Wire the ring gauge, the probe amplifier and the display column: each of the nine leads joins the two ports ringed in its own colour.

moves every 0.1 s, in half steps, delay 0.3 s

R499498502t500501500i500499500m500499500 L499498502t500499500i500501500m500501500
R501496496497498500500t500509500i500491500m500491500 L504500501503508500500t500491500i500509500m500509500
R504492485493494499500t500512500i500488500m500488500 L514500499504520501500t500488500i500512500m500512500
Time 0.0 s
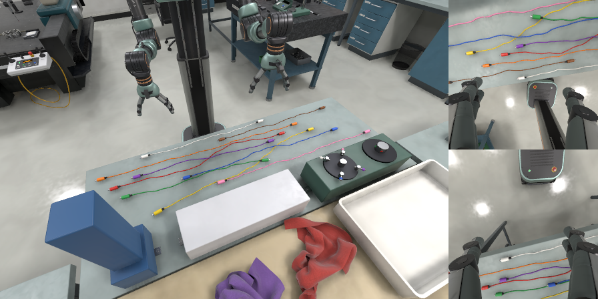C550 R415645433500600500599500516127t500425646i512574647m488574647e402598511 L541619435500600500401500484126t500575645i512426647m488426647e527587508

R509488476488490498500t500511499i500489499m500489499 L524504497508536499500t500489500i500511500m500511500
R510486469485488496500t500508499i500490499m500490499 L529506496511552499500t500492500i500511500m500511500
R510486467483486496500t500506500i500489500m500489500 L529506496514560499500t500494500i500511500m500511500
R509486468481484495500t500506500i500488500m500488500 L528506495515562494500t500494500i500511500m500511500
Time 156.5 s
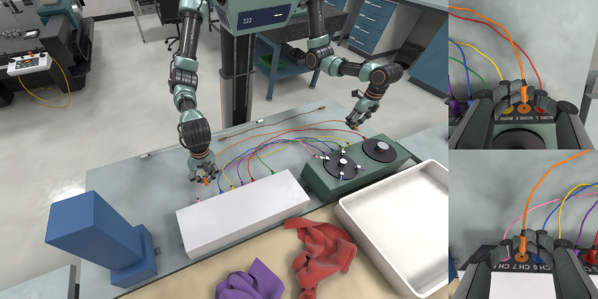C550 R477654348500600501588500547005t500488644i512509646m488511646e456604424 L635654414500600501595500531006t500513645i512491646m488491646e605612485

R508542478 L511544475497504500500
R506536487496502499500 L509538484t500480491i500515493m500515493
R504524495 L504526493t500478488i500517491m500518491
R502510501 L500512500t500479489i500517492m500517492
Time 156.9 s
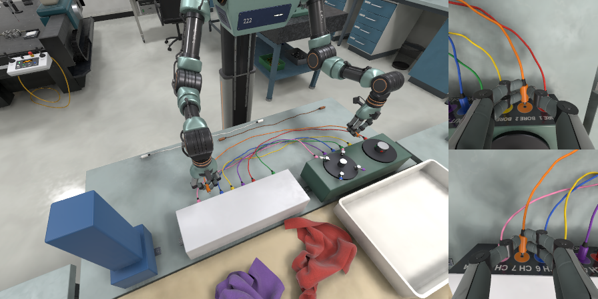C550 R479660343500600501589500546005t500488644i512509646m488511646e460603421 L637660409500600500596500529006t500513645i512491646m488491646e605611482

R502500501 Lt500482491i500514493m500514493
hold
L500498500
hold
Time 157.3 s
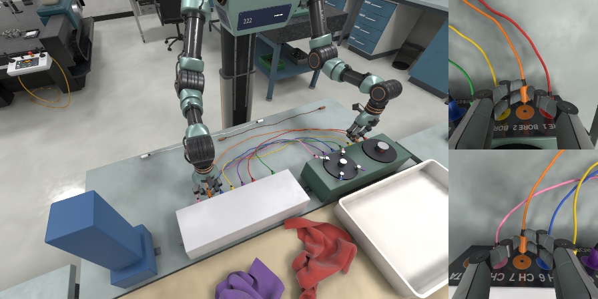C550 R480665341500600499589500545005t500488644i512509646m488511646e463603420 L638665407500600500596500528005t500513645i512491646m488491646e605610480

hold
hold
R499496502 L499496502
hold
hold
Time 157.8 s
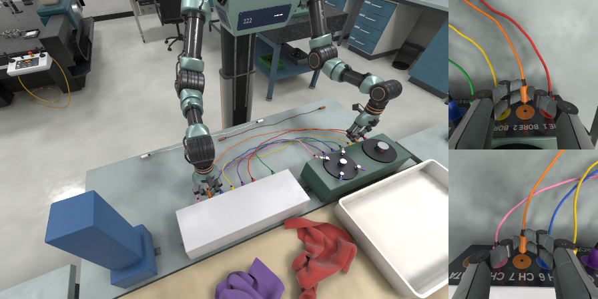C550 R480665341500600499589500545005t500488644i512509646m488511646e463603420 L638665407500600499596500528006t500513645i512491646m488491646e605609480

hold
R503498497502500501500 L503498497498502499500
R504498493503498500500 L506498492
R505498491 L506498490
R505498491500500500500 L505498491
R504498493 L504498493
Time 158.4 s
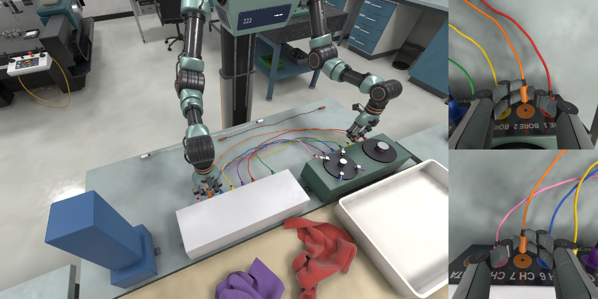C550 R480665341500600499589500545005t500488644i512509646m488511646e464603419 L638665406500600499596500528006t500513645i512491646m488491646e605609479

R502498494 L504498493
R504496493 L504498493
R506496490 L506496490
R507496485 L507496485t500479490i500517492m500516492
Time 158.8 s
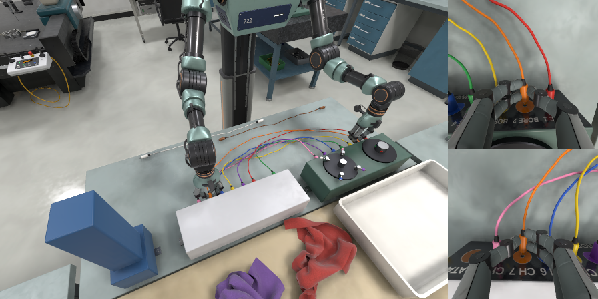C550 R481665338500600500589500546005t500488644i512509646m488511646e466601417 L640665404500600499596500528006t500513645i512491646m488491646e606608477

R509496484 L507496482t500477488i500519491m500519491
R510496479 L508496481t500474486i500521489m500521489
R511494475 L511496478
R512494473 L509496476t500475486
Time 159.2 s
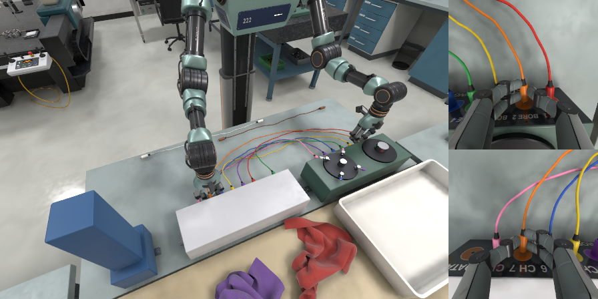C550 R481665337500600501589499545005t500488644i512509646m488511646e468599414 L640665402500600499596500527006t500513645i512490646m488491646e607606475

R513494472 L511496475
L512496473t500474485i500520490m500520490
R511496478 L511496475
R507498485 L507498485
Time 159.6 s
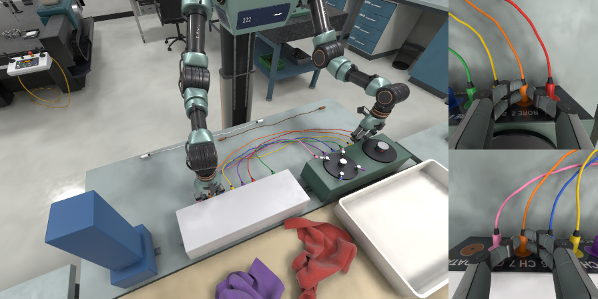C550 R482665336500600501589499546005t500488644i512509646m488511646e470596412 L641665401500600500596500527005t500513645i512490646m488491646e608604472

R504498495 L502498494
R502498501 L500500500
R499498504 L499500504
R499498504
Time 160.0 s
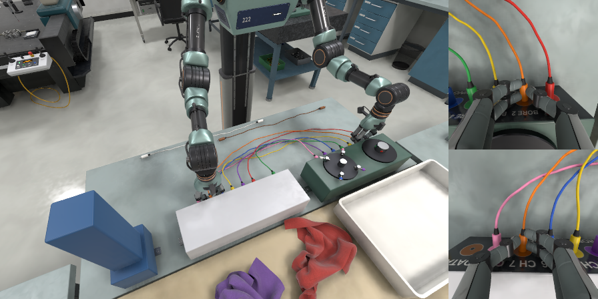C550 R482665336500600501589499546005t500488644i512509646m488511646e470596411 L641665401500600500596500527005t500512644i512490646m488491646e608604472

hold
hold
Rt500523487i500482491m500481491 Lt500486494i500511496m500510496
Rt500510494i500494496m500493496 L500500503t500501500i500501500m500501500
